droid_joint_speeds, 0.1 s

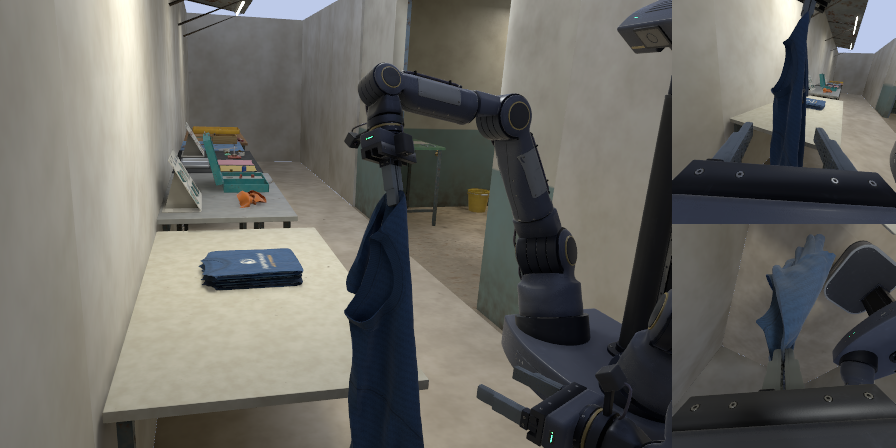R joints -33 30 -23 56 19 96 69, 500 -57 506, -2 46 -89, -82 -52 -25, 3. L joints 44 32 4 116 67 81 -157, 417 222 289, 42 -91 1, -91 -42 0, 79. Torso joints 591. Base. Camera 839 832 706, -24 -94 -26, -97 24 4

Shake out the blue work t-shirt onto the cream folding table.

[0.04, 0.15, 0.10, -0.17, -0.16, 0.18, -0.53, 1.00, 0.03, 0.18, 0.00, 0.02, 0.04, -0.07, -0.19, 0.28, 0.000, 0.000, 0.000, 0.00]
